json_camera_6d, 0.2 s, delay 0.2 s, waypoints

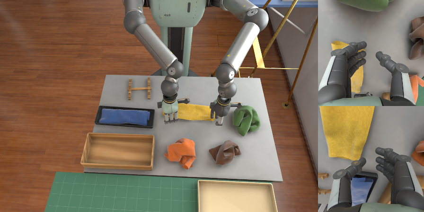R 52 54 1197, 3 58 82, 21 79 -57, 22, tips 0 -21 145, 23 19 147, 0 19 146, -23 19 147. L 292 68 1178, 2 59 81, -6 81 -59, 22, tips 0 20 145, 23 -19 147, 0 -19 146, -23 -19 147. Base. Camera 1870, -4 -54 -84
{"right": {"position": [0.052, 0.054, 1.197], "rotation": [0.978, -0.185, 0.100, 0.209, 0.794, -0.571], "gripper": 0.022, "thumb": [0.000, -0.021, 0.145], "index": [0.023, 0.019, 0.147], "middle": [0.000, 0.019, 0.146], "ring": [-0.023, 0.019, 0.147]}, "left": {"position": [0.292, 0.068, 1.178], "rotation": [0.998, 0.035, -0.048, -0.057, 0.806, -0.589], "gripper": 0.022, "thumb": [0.000, 0.020, 0.145], "index": [0.023, -0.019, 0.147], "middle": [0.000, -0.019, 0.146], "ring": [-0.023, -0.019, 0.147]}, "base": [0.000, 0.000, 0.000]}

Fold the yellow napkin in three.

{"right": {"position": [0.046, 0.032, 1.180], "rotation": [0.922, -0.318, 0.221, 0.386, 0.713, -0.585], "gripper": 0.022, "thumb": [0.000, -0.021, 0.145], "index": [0.023, 0.019, 0.147], "middle": [0.000, 0.019, 0.146], "ring": [-0.023, 0.019, 0.146]}, "left": {"position": [0.298, 0.049, 1.158], "rotation": [0.998, 0.061, -0.016, -0.057, 0.766, -0.641], "gripper": 0.022, "thumb": [0.000, 0.021, 0.144], "index": [0.023, -0.019, 0.147], "middle": [0.000, -0.019, 0.146], "ring": [-0.023, -0.019, 0.146]}, "base": [0.000, 0.001, 0.000]}
